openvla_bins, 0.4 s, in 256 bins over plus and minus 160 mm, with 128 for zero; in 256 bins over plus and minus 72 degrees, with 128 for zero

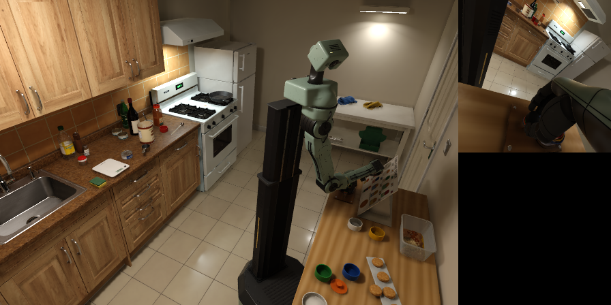R 770 234 1824, 0 85 52, -62 -41 67, 27, tips 20 33 149, 31 79 150, 8 80 150, -13 49 79. Base. Camera 2085, 1 -86 -52

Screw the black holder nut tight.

128 128 128 128 124 125 20 128 129 127 127 127 127 128 127 127 128 128 128 128 128 128
